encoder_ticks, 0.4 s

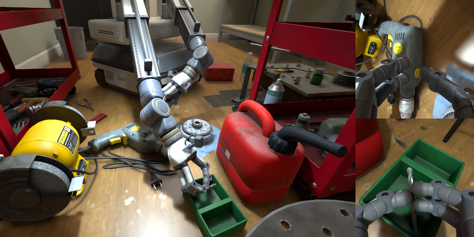R joints 40 63 267 57 -29 1, 706 -587 58, 76 -11 -64, 2 -98 18, 0, tips 0 -12 130, 12 4 130, -12 5 131. L joints -42 69 210 50 -64 -79, 407 -381 128, -32 -64 -69, 4 72 -69, 13, tips 0 16 145, 12 -14 146, -12 -14 146. Torso joints 18. Camera 814 -897 467, -47 72 -52, 83 56 3
2500,2763,267,2696,1717,2065,0,0,-12,130,12,4,130,-12,5,131,1569,2829,210,2621,1316,1148,13,0,16,145,12,-14,146,-12,-14,146,18

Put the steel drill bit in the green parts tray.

2500,2763,267,2696,1717,2065,5,0,-15,130,12,7,130,-12,8,131,1569,2829,210,2621,1316,1148,13,0,15,145,12,-15,147,-12,-15,147,18
